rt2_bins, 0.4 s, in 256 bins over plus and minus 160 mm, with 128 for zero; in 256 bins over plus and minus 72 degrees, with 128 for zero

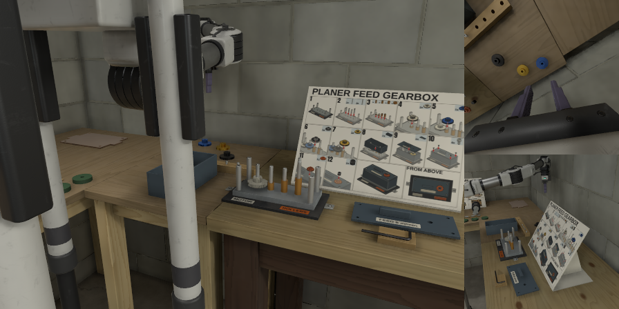R 872 223 222, 1 0 -100, 34 94 0, 36. Base. Camera -321 -452 399, 86 41 -31, 42 -91 -1

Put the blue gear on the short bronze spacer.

0 128 129 53 128 128 128 170 128 128 128
